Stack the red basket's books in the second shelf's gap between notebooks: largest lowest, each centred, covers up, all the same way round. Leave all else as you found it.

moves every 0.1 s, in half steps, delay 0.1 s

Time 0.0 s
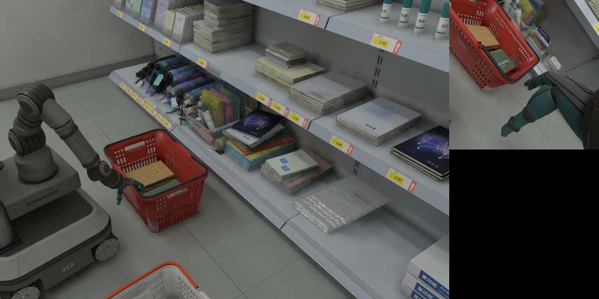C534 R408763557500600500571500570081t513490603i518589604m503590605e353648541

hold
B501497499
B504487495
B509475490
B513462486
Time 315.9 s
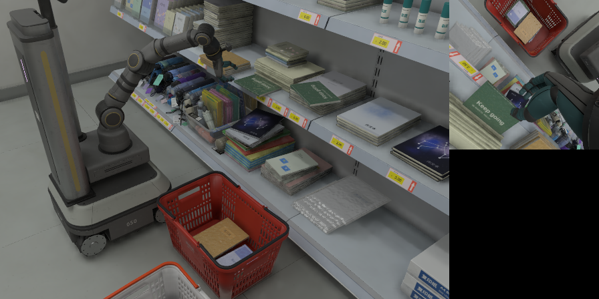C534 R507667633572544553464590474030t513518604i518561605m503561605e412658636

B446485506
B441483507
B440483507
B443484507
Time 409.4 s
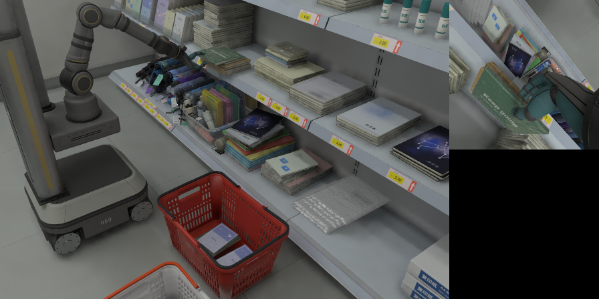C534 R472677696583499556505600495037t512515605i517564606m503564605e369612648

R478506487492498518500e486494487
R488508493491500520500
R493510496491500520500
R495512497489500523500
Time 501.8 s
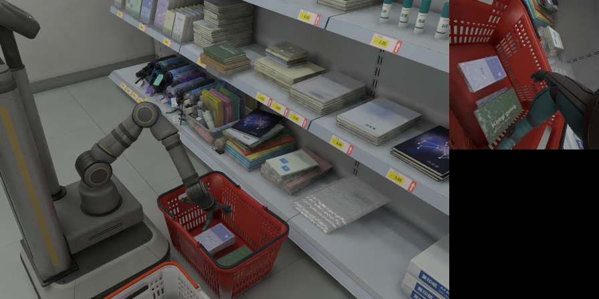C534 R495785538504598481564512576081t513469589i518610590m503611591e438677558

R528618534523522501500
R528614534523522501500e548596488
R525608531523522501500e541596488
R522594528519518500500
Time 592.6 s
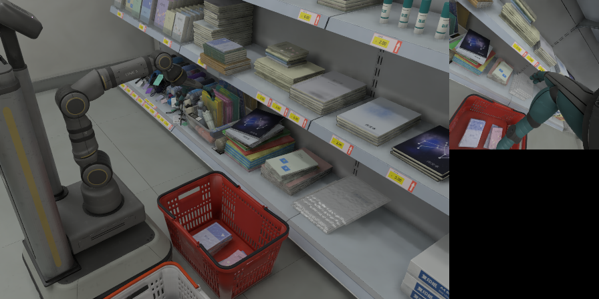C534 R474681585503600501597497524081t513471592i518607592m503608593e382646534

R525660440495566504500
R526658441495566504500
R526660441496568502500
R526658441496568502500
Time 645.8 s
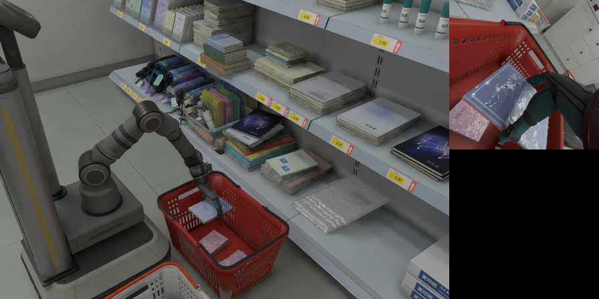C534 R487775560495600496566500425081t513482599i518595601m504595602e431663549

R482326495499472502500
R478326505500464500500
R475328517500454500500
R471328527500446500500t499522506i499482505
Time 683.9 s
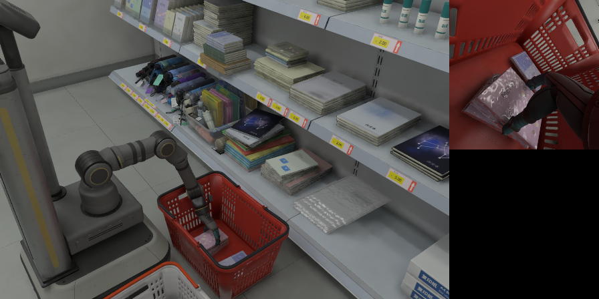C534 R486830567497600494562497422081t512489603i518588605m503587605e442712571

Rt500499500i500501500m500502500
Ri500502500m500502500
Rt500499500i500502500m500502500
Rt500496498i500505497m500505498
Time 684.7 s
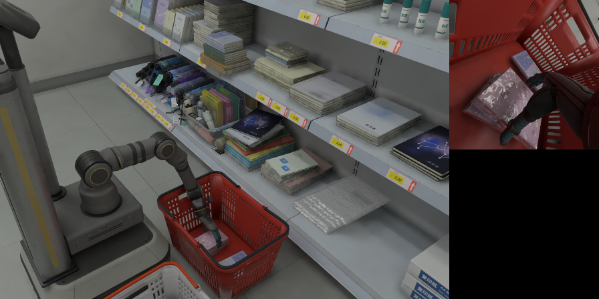C534 R486830567497600494562497421081t512480599i518598599m503598600e442712572

hold
hold
hold
R500496500
R500484500
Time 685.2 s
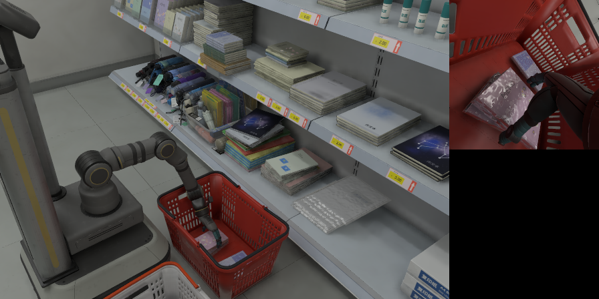C534 R486830567497600494562497421081t513480598i518598599m503598600e442712572

R500468500
R500450500
R500440500
R500438500
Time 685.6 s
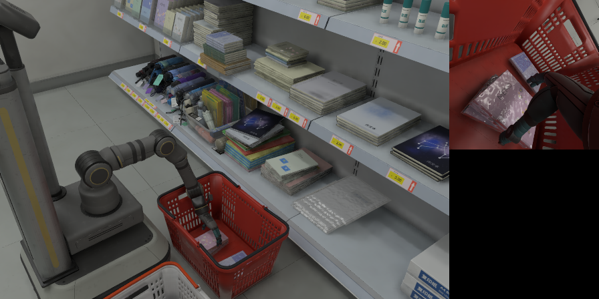C534 R486825567497600494562497421081t513480598i518598599m503598600e442706572

R500444500
R500460500
hold
hold
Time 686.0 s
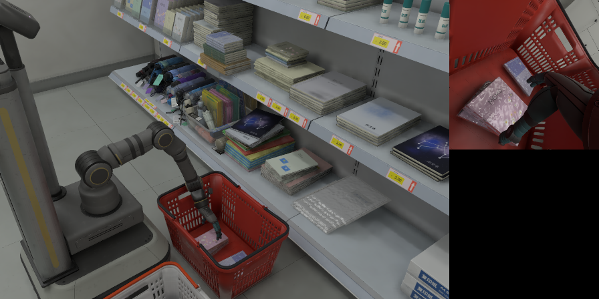C534 R486817567497600494562497421081t513480598i518598599m503598600e441699571

hold
hold
R510510488t500498499i500502498m500503499e512514489
R521520471500502500500t499493495i500508494m500508494
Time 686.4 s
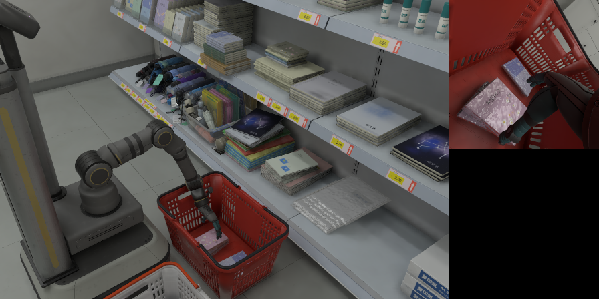C534 R486817567497600494562497421081t513480598i518598599m503599600e441699571

R541522443t499492494i500509493m500509493
R559514419499504502500t500495495m500506495
R576504399500506500500t501497497
R582502386498508499500
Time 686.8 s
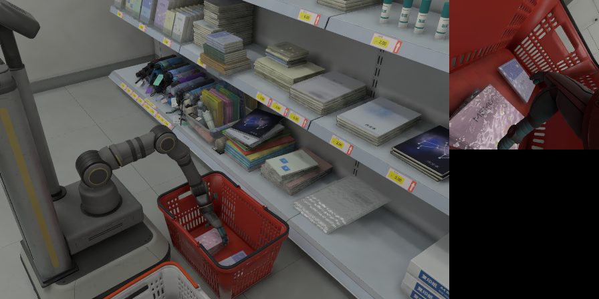C534 R496819554496600494560497420081t513472592i518607592m503608593e445703565

R584500383498508499500
R581502388e531528425
R564514411500504500500
R544528438
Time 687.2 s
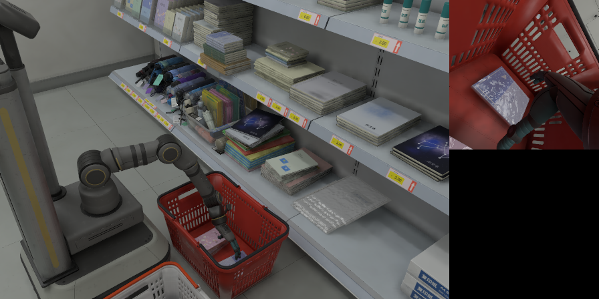C534 R508821538496600494557497418081t513472592i518607592m503608593e451708554

R524526466500502500500
hold
hold
R501502498
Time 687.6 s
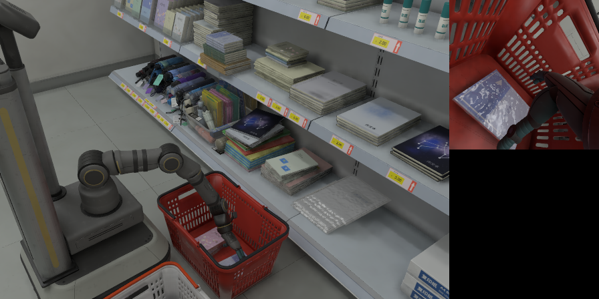C534 R510823535496600493557497418081t513472592i518607592m503608593e452712551

hold
hold
R505518503500502500500t500502502i500498502m500498502
R510538506i500499501m500499501
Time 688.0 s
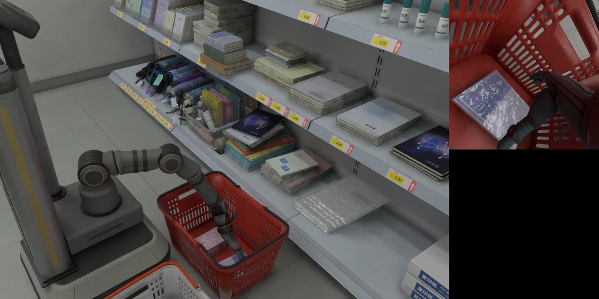C534 R511825535496600493556497417081t513473593i518606593m503607594e452713551

R513554509500504500500t500508505i500495503m500497501
R513556509t500501500i500498501m500499500
R509548508500504500500t500506503i500495503m500497501
R507540504t500511505i499492504m500495502
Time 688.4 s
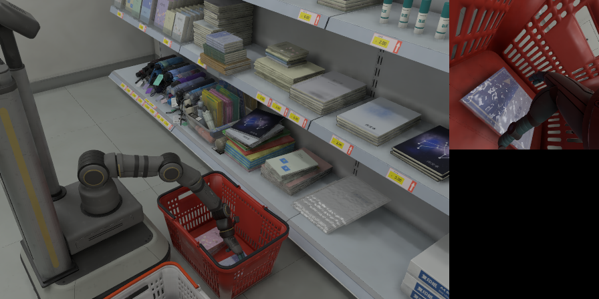C534 R512832536495600493555497416081t513476595i518603595m503605595e451724549

R503532502t500513506i499491504m500494502
R502528501t500494497i500504498m500502500
R500520500
Rt501488494
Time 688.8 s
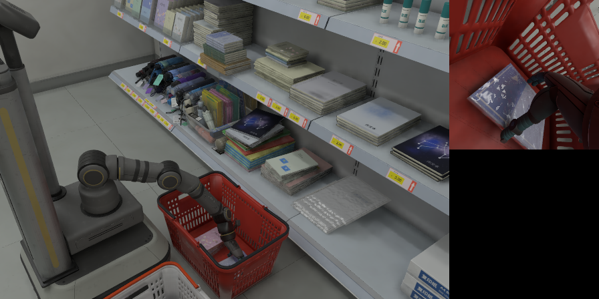C534 R513837536495600493554497416081t513477595i518603595m503604596e449731549

Rt500495497
Rt500501501i500498502m500498502
Rt500508505i500492506m500492506
Rt500511507i500488508m500488508
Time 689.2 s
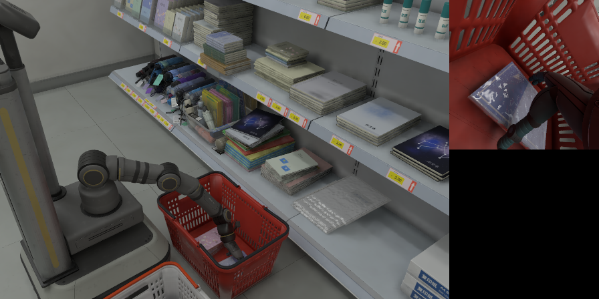C534 R513838536496600493554497416081t513478597i518600598m503600599e449732549

Rt500510506i500487508m500487508
Rt500504503i500499500m500490504
Rt500503501i500492503m500498499
R499502502500500500500t501513504i500487504m500496499
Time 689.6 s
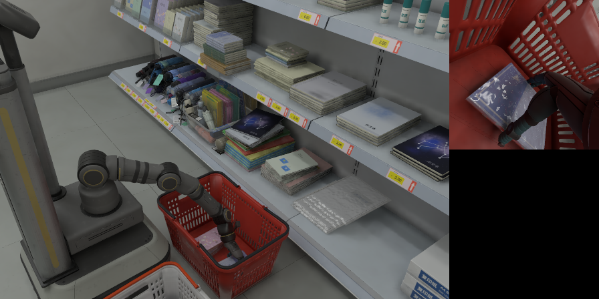C534 R513837536496600493554496416081t513479599i518596600m503595603e449731549

Rt501521506i500482505m500493500
hold
Rt500524506i500479506m500489503
hold
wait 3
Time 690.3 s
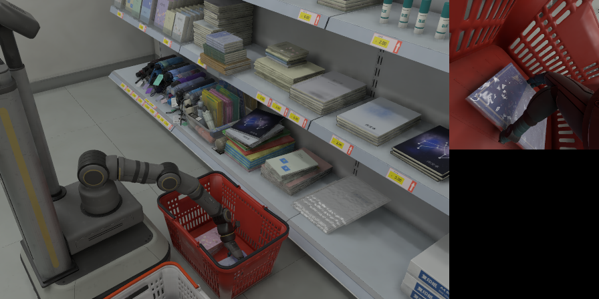C534 R513837536496600493554496416081t513482599i518595601m503594603e449732549

R499490502
R499478502
R500462500
R500448500
R500428500
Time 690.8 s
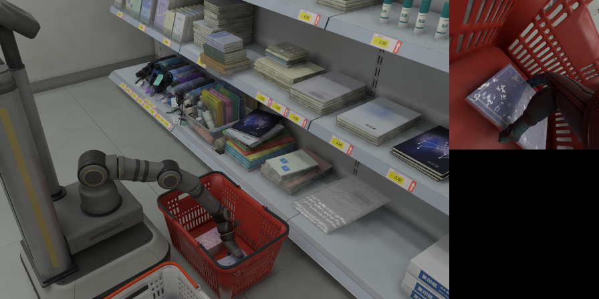C534 R513834536496600493554496416081t513482599i518595602m503594603e450726550

R498412499
R494394498502498501500
R489380498e498370499
R482360498502496501500e487354494
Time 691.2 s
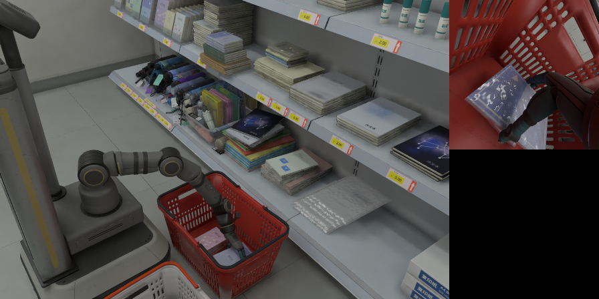C534 R512818536496600494555497417081t513482599i518595602m503594603e452708551

R477344499501494503500e474346488
R472332499501492503500e459342483
R469328499501492503500e444346476
R467326500502490504500
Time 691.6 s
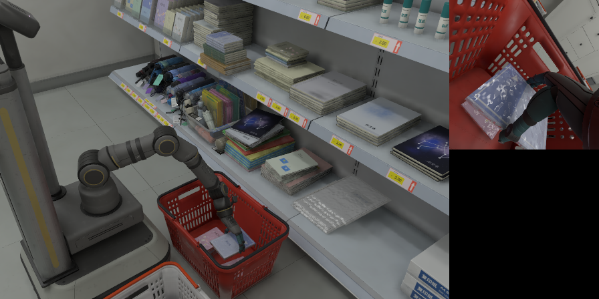C534 R509796536496600494558498418081t513482599i518595602m503594603e446684549

R465326503502486504500
R460326510501482503500
R458328518502476501500
R452330526500468500500
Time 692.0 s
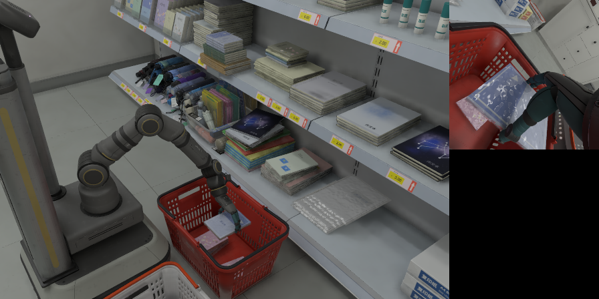C534 R503769537495600495564499423081t513482599i518595602m503594603e432663544

R450332534500462500500
R444336543499454502500
R441338548499450502500
R438340553500446500500
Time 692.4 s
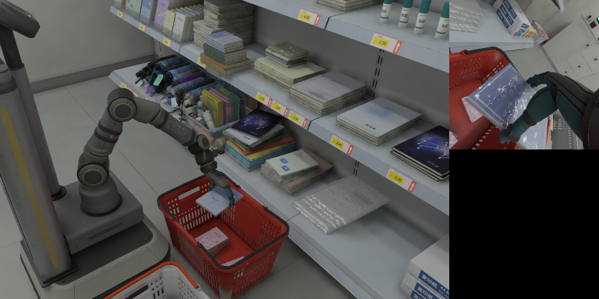C534 R495743542497600495578499438081t513482599i518595602m503594603e411649539

R437342557500444500500t499524506m501490502
R435344561498442499500
R435344561498440499500
R434344562498440499500
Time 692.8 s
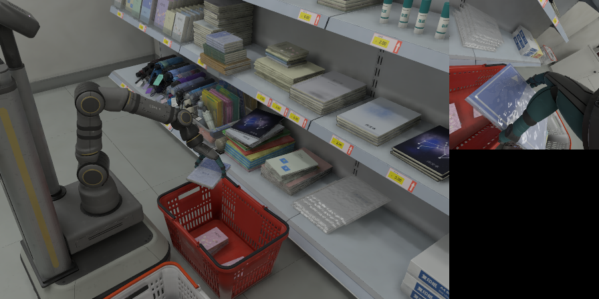C534 R484715552500600493595498468081t513481599i518594602m504594603e388645535

R435342561500438500500
R435342561500438500500
R435342561500438500500
R436342563500440500500
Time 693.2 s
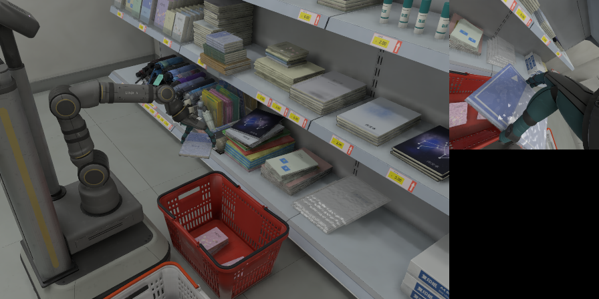C534 R475694560503600493600497496081t513481599i518594602m504594603e375646529

R434342562500440500500t500525506i498481505m500491501
R435340561500440500500
R436342559501440498500
R440352557501442498500
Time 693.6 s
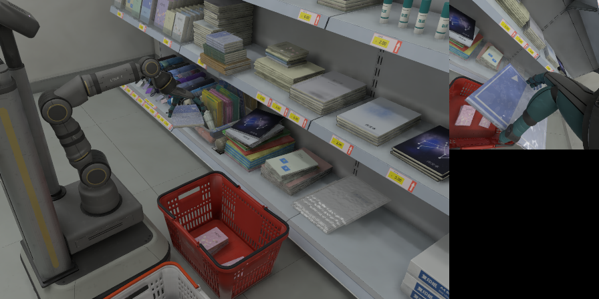C534 R463667571505600495595497531081t513482599i518594602m504594603e373647525

R445364553501446498500
R451378547500452500500
R458394540500460500500
R471428527500472500500
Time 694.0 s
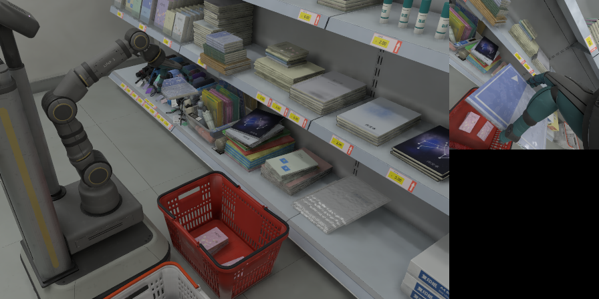C534 R456649578507600496585496553081t513482599i518594602m504594603e379646527

hold
hold
Rt501526506
hold
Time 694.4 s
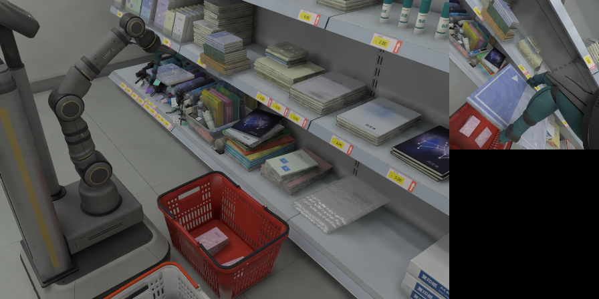C534 R453642580508600497579496561081t513482599i518595602m504594603e381646528

hold
hold
hold
R502498501
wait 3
R503500499 B500503500
B501510499
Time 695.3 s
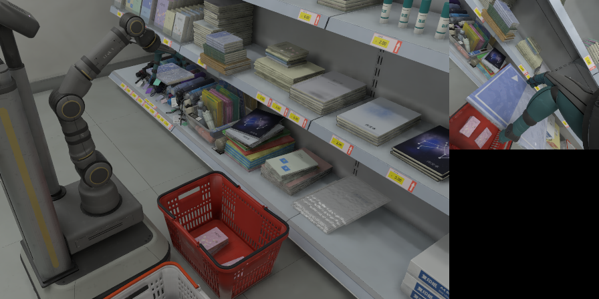C534 R453642580508600497579496561081t513482599i518595602m504595603e381645528

R502500501 B501522498
B502534498
B503544497
B504552496
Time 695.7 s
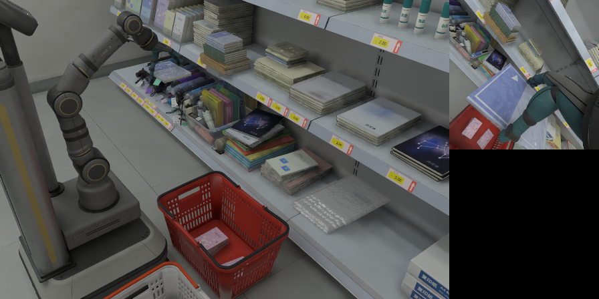C534 R446642590507600497580496560081t513482599i518595601m504595603e374645539

B504559496
B504564496
B504567495
B504568495
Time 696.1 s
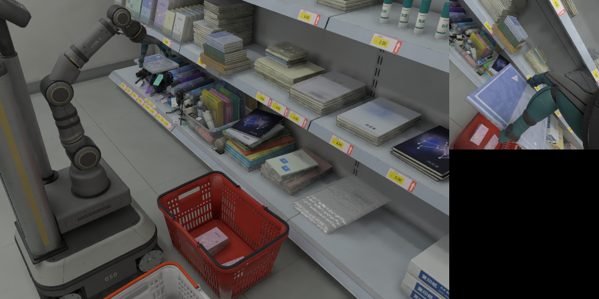C534 R434642609508600497580496559081t513482599i518595601m504595603e359645561

B504566495
B504562496
B504557496
B503549497
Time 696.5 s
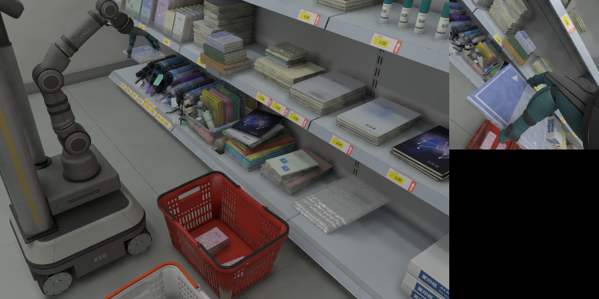C534 R420642631508600497581496558081t513482599i518595601m504595603e345645583

B502540497
B502529498
B501517499
hold
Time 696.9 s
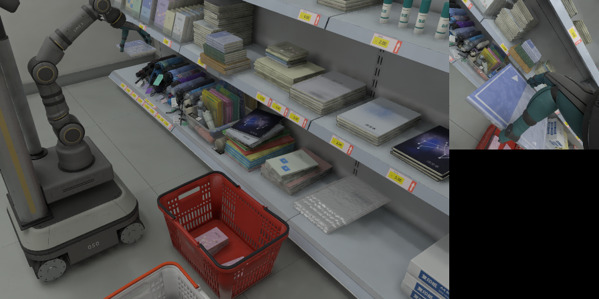C534 R412642643508600497582496558081t513482599i518595601m504595603e338645594

hold
Rt499526506i500481506m500491501
hold
hold
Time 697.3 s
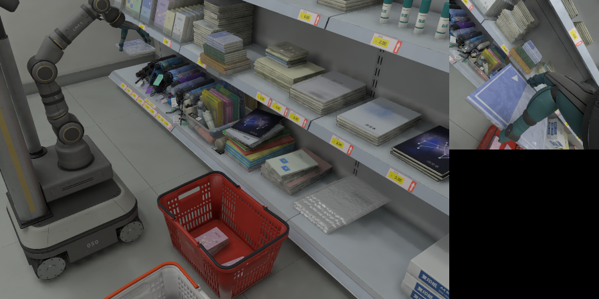C534 R412642643507600497582496558081t513482600i518595602m504595603e338645594

B501500500
B507501500
B518502500
B531503500
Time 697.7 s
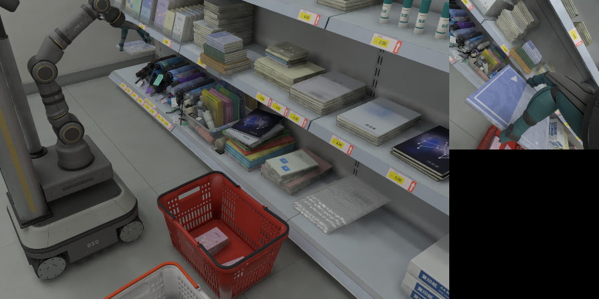C534 R413642644508600497582496558081t512482600i518595602m504595603e340645596

Rt501526506 B541503500
B550504499
B557505499
B563506499
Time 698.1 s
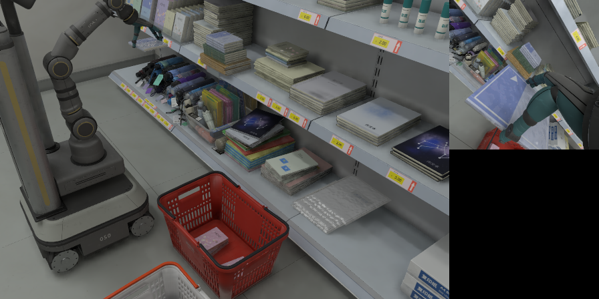C534 R427642656508600497582496558081t512482600i518595602m504595603e355645609

B567506500
B568506500
B567506499
B564506499
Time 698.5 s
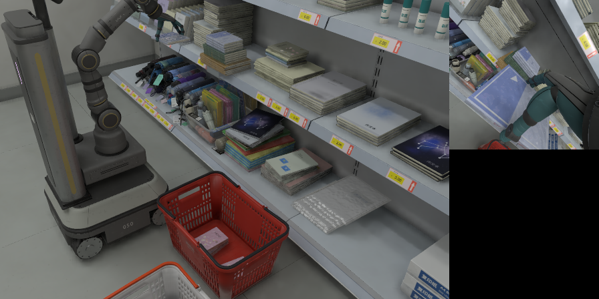C534 R451642677507600497582496558081t512482600i518595602m504595603e377645628

Rt502526506i499481505 B560506500
B553505500
B544504499
B534503499
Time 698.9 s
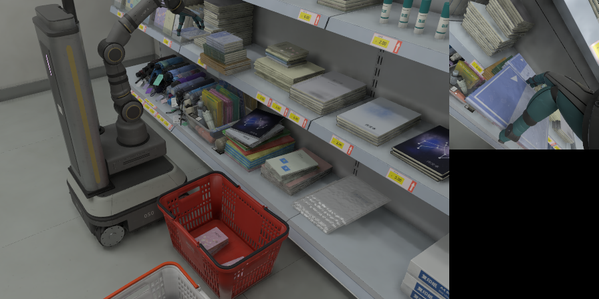C534 R467642691507600497582496557081t514482600i518595602m504595603e394645643

B523502500
B512501500
hold
hold
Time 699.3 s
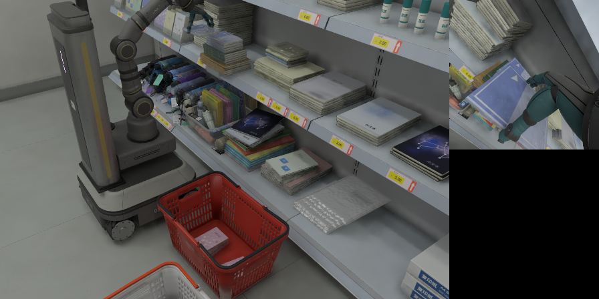C534 R473642696507600497582496557081t514482600i518595602m504595603e399645647

hold
hold
R520506514502500501500
R539514529503500502500
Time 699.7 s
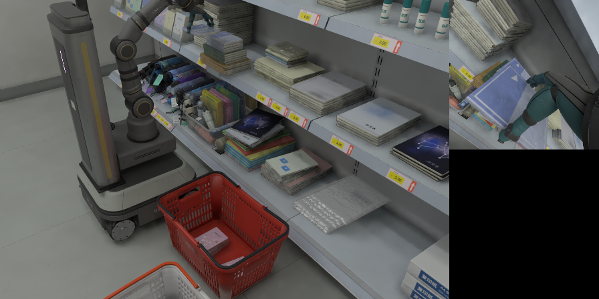C534 R473642696507600497582496557081t514482600i518595602m504595603e399645647

R564526549505498503500t500527506
R581534561507498504500
R586536564508498502500
R582534562
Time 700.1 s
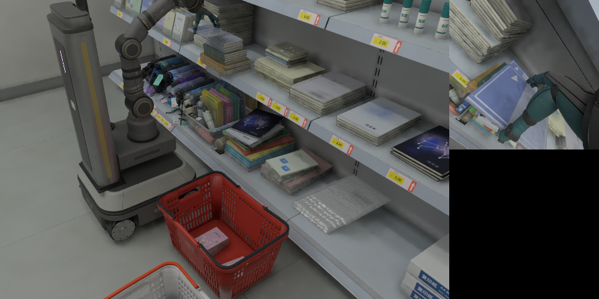C534 R484647705505600500581496558081t514482600i518595602m504595603e407645653

R569530552504498500500
R561526542
R552524535
R545522531502500501500
